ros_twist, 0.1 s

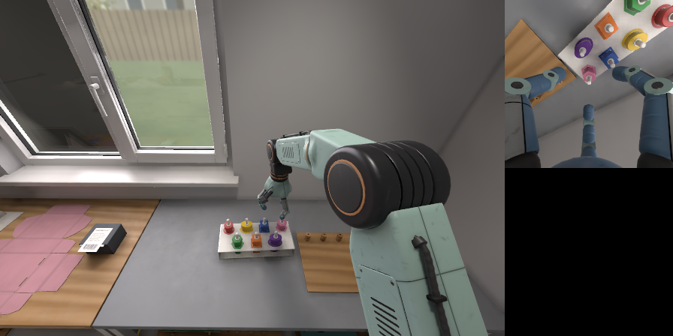R 560 141 254, 1 -1 -100, 91 42 0, 70, tips 0 -43 146, 38 22 147, -37 21 146. Base. Camera 57 213 799, 81 3 -58, 4 -100 0

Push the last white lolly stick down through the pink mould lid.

twist: {linear: {x: -0.020, y: 0.013, z: -0.018}, angular: {x: 0.02, y: 0.03, z: 0.00}}
gripper: {position: 0.070}
thumb: {thumb_x: 0.000, thumb_y: 0.000, thumb_z: 0.000}
index: {index_x: 0.000, index_y: 0.000, index_z: 0.000}
middle: {middle_x: 0.000, middle_y: 0.000, middle_z: 0.000}
cmd_vel: {linear: {x: 0.000, y: 0.000}, angular: {z: 0.00}}
